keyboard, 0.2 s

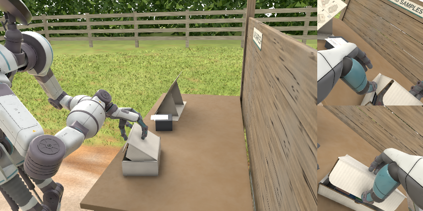R -143 608 1218, 15 99 -2, 99 -15 -6, 71, tips 22 12 153, 30 103 155, 6 103 154. L -154 618 1396, 61 41 -68, -76 5 -65, 45, tips 21 -25 153, 30 -91 154, 6 -91 154. Base. Camera 758, -1 34 94, 100 3 0

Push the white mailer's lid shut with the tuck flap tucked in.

R> d1 f8 l2 x2 thumb 0 1 0 L> d12 r5 w23 i6 e6 j2
